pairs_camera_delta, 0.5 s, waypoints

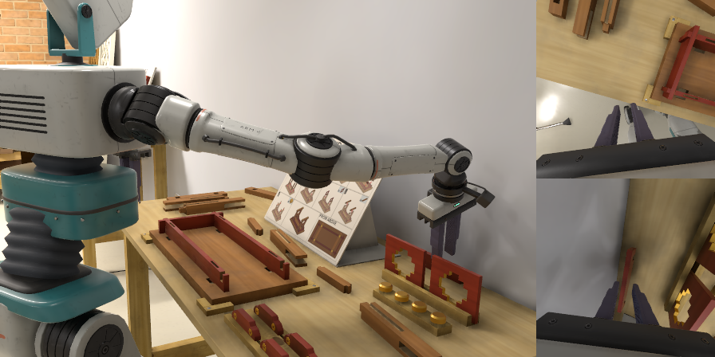R 399 169 1222, 12 82 56, -85 38 -37, 30. L -380 50 1495, -1 97 23, 79 15 -60, 25. Base. Camera 494, 1 -97 -22

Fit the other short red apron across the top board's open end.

R: position x=+4 y=+26 z=+17 rotation rx=+0.0 ry=+0.5 rz=+0.2 | L: position x=+0 y=+0 z=+0 | base forward=+0 left=+0 turn_left=+0.0
